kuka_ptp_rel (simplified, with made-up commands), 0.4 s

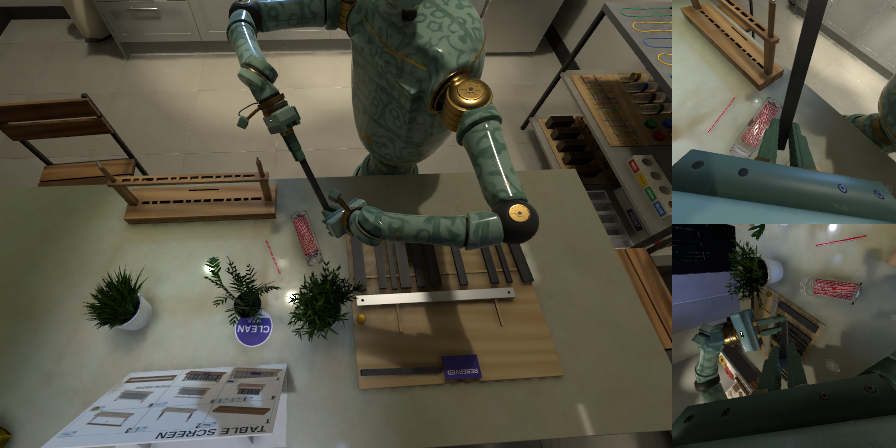R joints 101 23 -84 99 126 -64 -95, 454 79 329, -6 69 -72, 6 -72 -69, 9. L joints 90 71 -96 113 138 -56 -46, 439 202 209, 6 -73 -68, -100 -9 0, 15. Torso joints 306. Base. Camera 702 600 1013, -28 -39 -88, -83 55 2

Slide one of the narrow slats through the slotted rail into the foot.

R: GRIP(0.0)
L: PTP_REL {A1 -0.30, A2 -0.08, A3 0.08, A4 -0.25, A5 0.26, A6 0.17, A7 -0.56}
L: GRIP(28.9)
